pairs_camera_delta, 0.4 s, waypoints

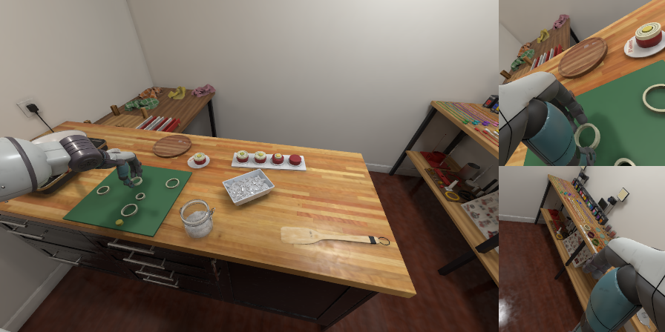R 644 67 253, 0 75 66, 85 -35 40, 119, tips 21 -14 152, 30 130 154, 6 130 155. L -477 52 796, 0 75 66, 4 66 -75, 36, tips 21 -27 153, 29 -87 155, 6 -81 154. Base. Head 12 41. Camera 1524, 0 -75 -66

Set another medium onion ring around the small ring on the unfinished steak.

R: position x=+1 y=+1 z=+0 thumb thumb_x=+0 thumb_y=+0 thumb_z=+0 | L: position x=+78 y=-45 z=-9 rotation rx=-1.6 ry=+2.5 rz=+0.7 grip=-16 thumb thumb_x=+0 thumb_y=-4 thumb_z=-1 index index_x=+0 index_y=+3 index_z=+0 middle middle_x=+0 middle_y=+1 middle_z=+0 | base forward=+0 left=+0 turn_left=+0.0
